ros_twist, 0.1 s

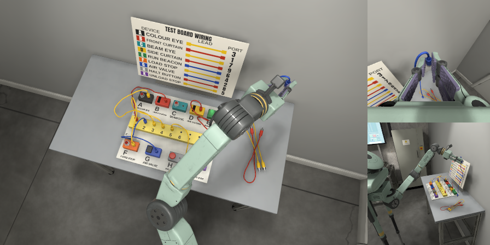R 878 77 1334, 81 -38 -43, -43 -90 -1, 13. Base. Camera 437 179 2020, 31 15 -94, 42 -91 -1

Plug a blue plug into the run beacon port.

twist: {linear: {x: 0.000, y: 0.000, z: 0.000}, angular: {x: 0.00, y: 0.00, z: 0.00}}
gripper: {position: 0.008}
cmd_vel: {linear: {x: 0.000, y: 0.000}, angular: {z: 0.00}}
